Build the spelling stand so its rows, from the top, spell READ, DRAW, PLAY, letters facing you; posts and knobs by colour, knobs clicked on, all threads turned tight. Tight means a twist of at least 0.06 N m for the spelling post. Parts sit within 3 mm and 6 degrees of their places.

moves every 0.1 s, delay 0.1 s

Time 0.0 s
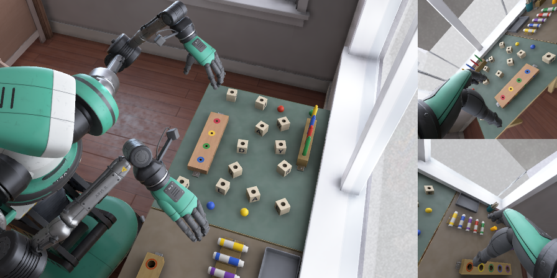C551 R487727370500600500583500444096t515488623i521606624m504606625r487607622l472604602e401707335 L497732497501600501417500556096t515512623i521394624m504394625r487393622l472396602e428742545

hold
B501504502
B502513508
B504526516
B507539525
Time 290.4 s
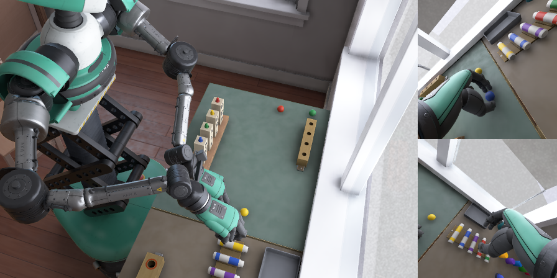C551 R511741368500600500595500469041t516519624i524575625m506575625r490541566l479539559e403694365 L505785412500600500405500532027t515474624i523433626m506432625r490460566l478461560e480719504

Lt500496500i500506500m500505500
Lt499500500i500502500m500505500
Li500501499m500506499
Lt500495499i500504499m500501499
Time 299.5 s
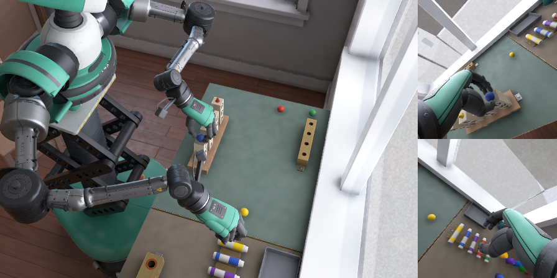C551 R511741368500600500595500469041t516519624i524575625m506575625r490541566l479539559e403694365 L498752454500600500405500531019t515473624i523439625m507440625r490460564l479461558e495709544

Lt501492498m499505498r500500497l501500497
Lt501490498i499504499m499506497l500500498
Lt501489498i499505499m499507497r500500497l500500498
Lr500500497l500500498
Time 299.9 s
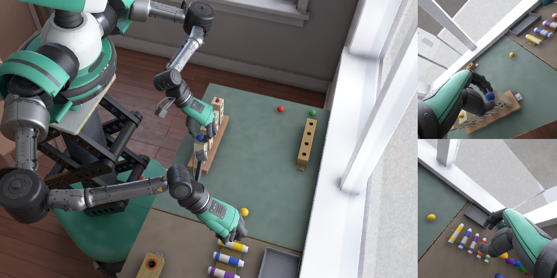C551 R511741368500600500595500469041t516519624i524575625m506575625r490541566l479539559e403694365 L497752454501600500405500531019t515473624i523439625m506440626r491460560l479461555e495709544

Ll500499498
L500498500t501495498i500503499m500503498r500500499l500500499
L500500500t500500499i500500499m500500499r500500502l500500501
Lt500501500i500499500m500499500r500500502
Lt500501500i500498500m500498500
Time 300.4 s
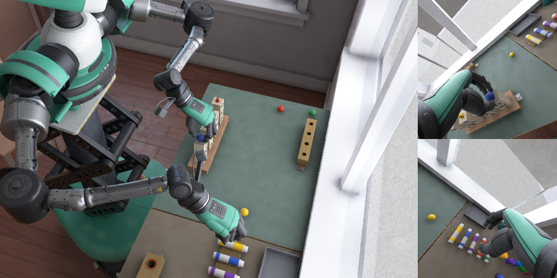C551 R511741368500600500595500469041t516519624i524575625m506575625r490541566l479539559e403694365 L498752454501600500405501532020t515474624i524439625m506440625r491460559l479461553e495709544

Lt500502500i500497500m500498500
Lt500502500i500497500m500497500
Lt500505500i500492500m500490500r500500502l500500502
Lt500503500m500491500r499499504l501501502
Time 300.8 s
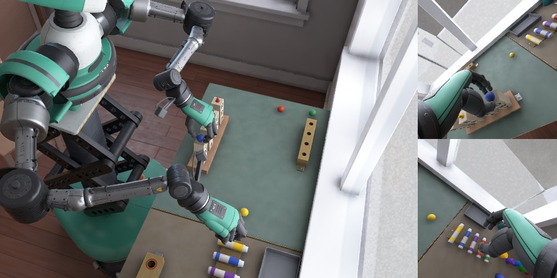C551 R511741368500600500595500469041t516519624i524575625m506575625r490541566l479539559e403694365 L497752454501600500405501531028t515477624i524434625m506435626r491460561l479461554e495709544

Lt500501500m500494500l501501503
Lr500500503
L500495501t501500500i500498500m500498500r500500502l500500502
L500489501r500500502
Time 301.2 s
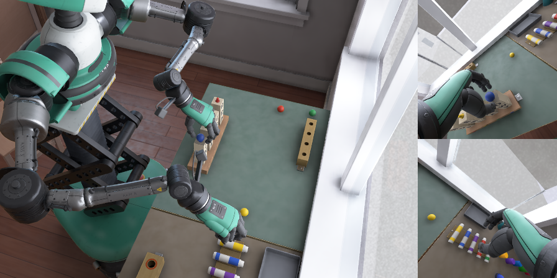C551 R511741368500600500595500469041t516519624i524575625m506575625r490541566l479539559e403694365 L497752454501600500405501531035t515478624i524429625m506428626r490460565l479462558e495709544

L504484503l500500501
L511484506500499500500l500500501e502490506
L524487513500497500500e502489515
L537491520500495500500e500490523
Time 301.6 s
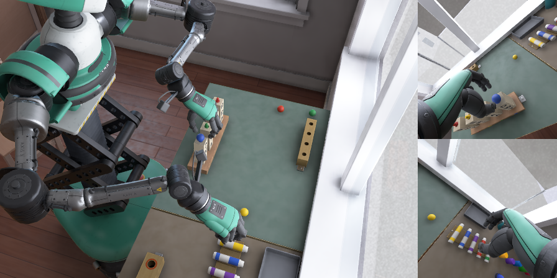C551 R511741368500600500595500469041t516519624i524575625m506575625r490541566l479539559e403694365 L500746456501600500405501531037t515478624i524428625m506427626r490460566l479462559e496707545

L546495526500494500500
L549497528500493500500
L550499528500492500500
L550499527500491500500
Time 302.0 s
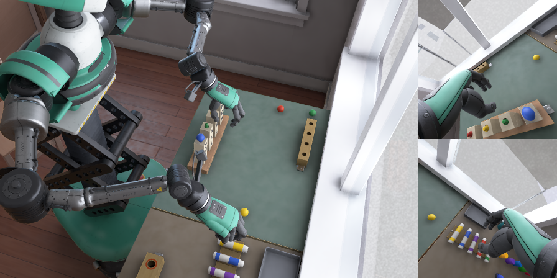C551 R511741368500600500595500469041t516519624i524575625m506575625r490541566l479539559e403694365 L521744467500600500402500521037t515479624i524428625m506427626r490460566l479461559e495703557

L550500528500491500500
L549500528500491500500e498494512
L549500528500491499500
L548499527500492499500
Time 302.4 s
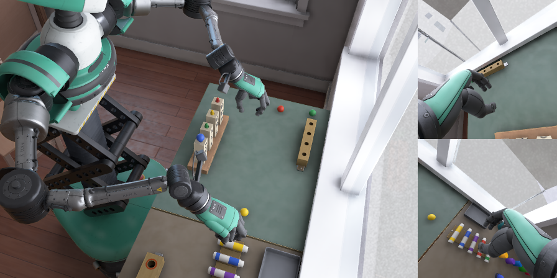C551 R511741368500600500595500469041t516519624i524575625m506575625r490541566l479539559e403694365 L541744478500600500400500508037t515479624i524428625m506427626r490460566l479461559e494702562

L544499525500494499500
L538500521500495499500
L527500515
L517499509500498500500
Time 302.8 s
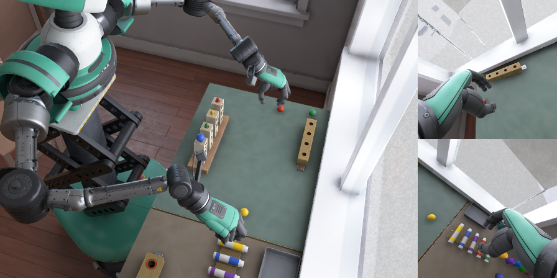C551 R511741368500600500595500469041t516519624i524575625m506575625r490541566l479539559e403694365 L557744487500600500400500501037t515479624i524428625m506427626r490460566l479461559e494701563

L509499505
hold
L500500500500500499500
hold
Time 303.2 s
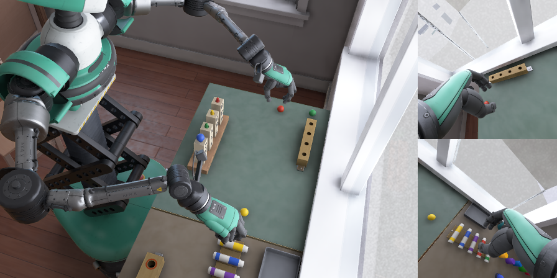C551 R511741368500600500595500469041t516519624i524575625m506575625r490541566l479539559e403694365 L560744488500600500400500500037t515479624i524428625m506427626r490460566l479461559e494701563

hold
R500499500 L500499500
L500498500
R500498500e500504499 Le503502501
Re501509497 L499498500e505507502
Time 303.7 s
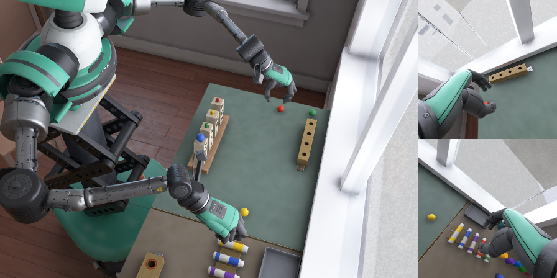C551 R511741368500600500595500469041t516519624i524575625m506575625r490541566l479539559e403694365 L560744488501600500400501500037t515479624i524428625m506427626r490460566l479461559e494701563

R499500500e501515497 Le506513502
Re501516497 L501497500e506514502
Re502517497 Le507515501
Re503518497 Le507516501
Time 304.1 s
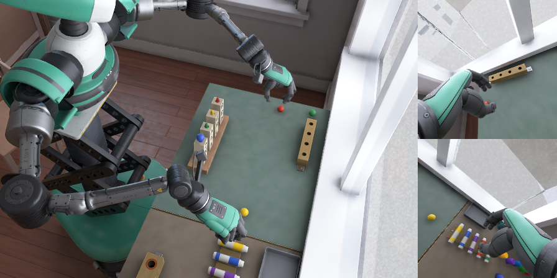C551 R511741368500600500595500469041t516519624i524575625m506575625r490541566l479539559e403701363 L560744488501600500400501500037t515479624i524428625m506427626r490460566l479461559e497707564

R499499501e503516497 L500499500e507514500
R500500501e503513498 Le506512500
Re502510498 L499500500
hold
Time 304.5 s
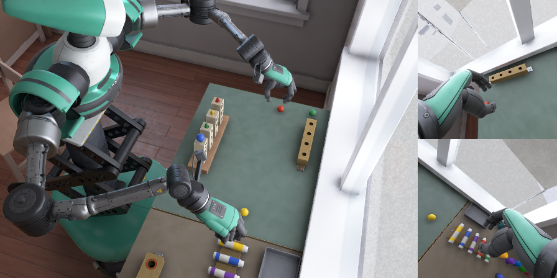C551 R511742368500600500595500469041t516519624i524575625m506575625r490541566l479539559e404707362 L560744488501600500400501500037t515479624i524428625m506427626r490460566l479461559e499712564

hold
hold
hold
hold
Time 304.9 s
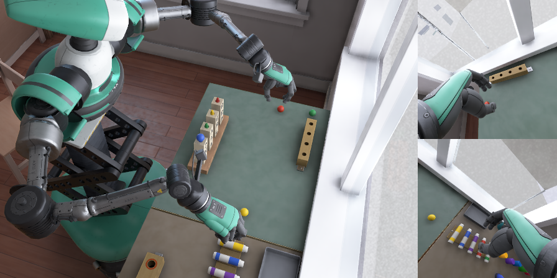C551 R511741368500600500595500469041t516519624i524575625m506575625r490541566l479539559e404707362 L559744488501600500400501500037t515479624i524428625m506427626r490460566l479461559e499712564

hold
L507499504
L515498508500499500500
L529497516500498500500
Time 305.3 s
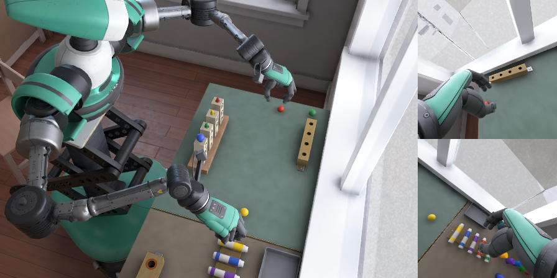C551 R511741368500600500595500469041t516519624i524575625m506575625r490541566l479539559e404707362 L561744489501600500400501500037t515479624i524428625m506427626r490460566l479461559e499712564

L539498522500497500500
L544499525500496500500
L543500524500495500500
L543504524500494499500
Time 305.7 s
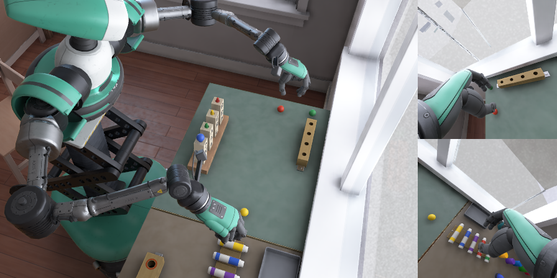C551 R511741368500600500595500469041t516519624i524575625m506575625r490541566l479539559e404707362 L576743497500600500400500496037t515479624i524428625m506427626r490460566l479461559e500712561

L543510523500494499500
L541521523500494499500
L537532520500494499500e504505481
L528543516500494499500e503510483
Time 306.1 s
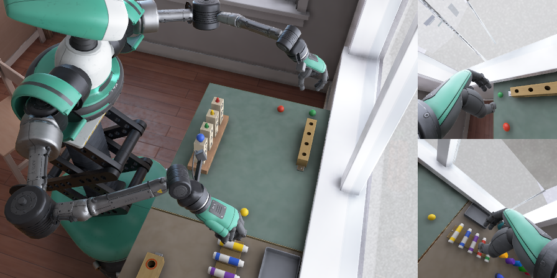C551 R511741368500600500595500469041t516519624i524575625m506575625r490541566l479539559e404707362 L591747505500600500401500488037t515479624i524428625m506427626r490460566l479461559e502712556

L519548511500494499500e501514484
L511547506
L505540503500497499500
L502529502
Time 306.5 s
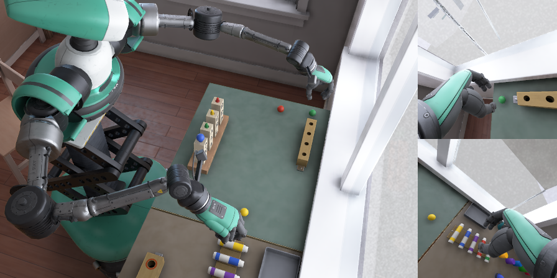C551 R511741368500600500595500469041t516519624i524575625m506575625r490541566l479539559e404707362 L601767510500600500402500481037t515479624i524428625m506427626r490460566l479461559e502718548

L500517500
L500507500
hold
hold
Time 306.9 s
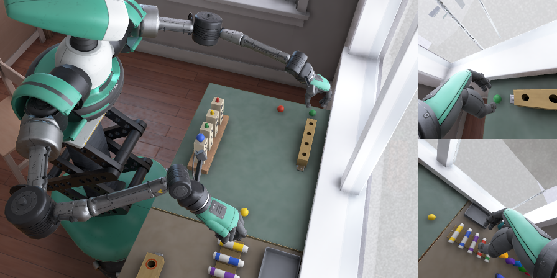C551 R511741368500600500595500469041t516519624i524575625m506575625r490541566l479539559e404707362 L601774511500600500402500480037t515479624i524428625m506427626r490460566l479461559e502720547

L500500500
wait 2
L499507500
L499514500
L500520500
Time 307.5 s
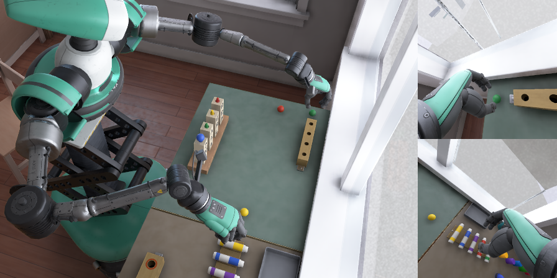C551 R511741368500600500595500469041t516519624i524575625m506575625r490541566l479539559e404707362 L601777511500600500402500480037t515479624i524428625m506427626r490460566l479461559e502721546

L501520500
L500517500
L499512500500499500500t500498500i500502500m500503500
L499506500t500495500i500504500m500506500
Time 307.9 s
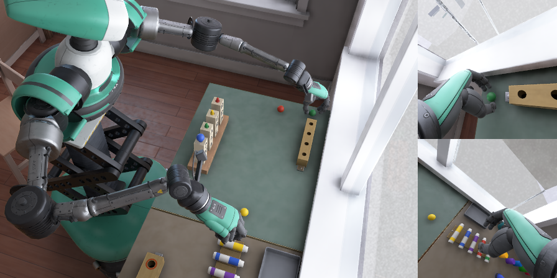C551 R511741368500600500595500469041t516519624i524575625m506575625r490541566l479539559e404707362 L601783511500600500402500480036t515478624i524428625m506427626r490460566l479461559e501724544

L500503500i500504500
L500501500t500496500i500504500m500506499
Lt500496500i500504500m500506499
Li500504500m500505500
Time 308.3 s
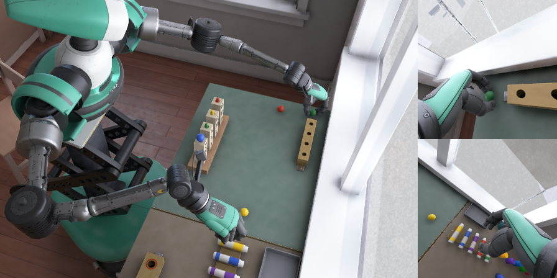C551 R511741368500600500595500469041t516519624i524575625m506575625r490541566l479539559e404707362 L601784510500600500402500479024t516473624i524433625m506435625r490460566l479461559e501724544

Lt499496500i500504500m500504500
Lt499501500i500504500m500499500
Li500504500
Li500505500
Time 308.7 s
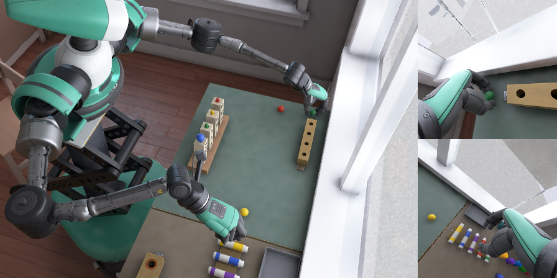C551 R511741368500600500595500469041t516519624i524575625m506575625r490541566l479539559e404707362 L601784510500600500402500479022t515473625i524438625m506436625r490460566l479461559e501724544

Lt500496500i500501500m500502500
Lt501494499m500503499r500500498l500499499
Lt501493499i499500499m500503499r500500497l501499498
Li499503499m500503499l501499498
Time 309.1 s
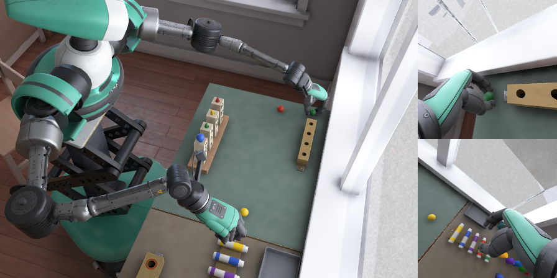C551 R511741368500600500595500469041t516519624i524575625m506575625r490541566l479539559e404707362 L601784510500600500402500479020t515471624i524438625m506436625r490460564l479461558e501724544

L500495500t500495499r500500497l500500498
L500487500500501500500l500500498
L498473499500502500500r500499498
L495459498500503500500e502483518
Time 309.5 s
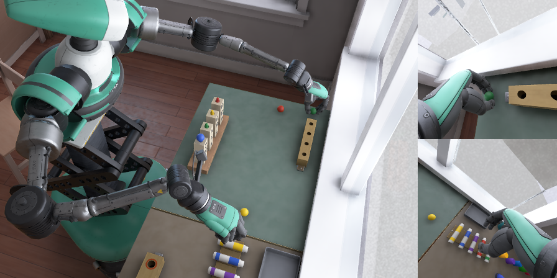C551 R511742368500600500595500469041t516519624i524575625m506575625r490541566l479539559e404707362 L601780510500600500402500481019t515471625i523439625m506437625r490459562l479460556e501723546

L490449496500504500500
L483446494500505500500m500503499r500500499l500499499
L475449490500506500500t500494499
L467455486500507500500m500504499r500500498
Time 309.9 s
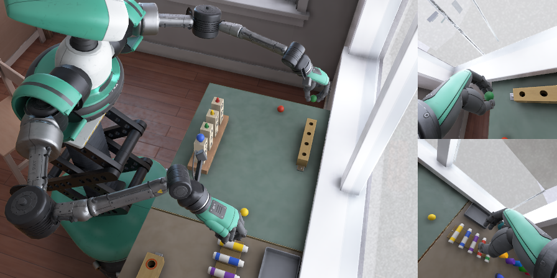C551 R511741368500600500595500469041t516519624i524575625m506575625r490541566l479539559e404707362 L594759508501600500401501487019t515471625i523439625m506437625r490459561l478460555e501716556

L459464482500507501500l500500499
L453473480500508501500r500499499
L450481478500508501500e493495520
L448488478500508501500e493496518
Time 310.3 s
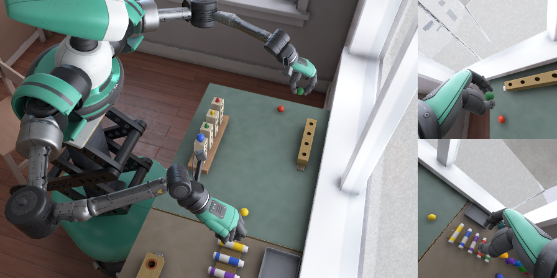C551 R511741368500600500595500469041t516519624i524575625m506575625r490541566l479539559e404707362 L577747500502600500400502497019t515471625i523439625m506437625r490458559l478460554e499713565

L446493477500509501500e494498514
L446498477500509501500e495501511
L446500476500509501500
L446501476500509502500
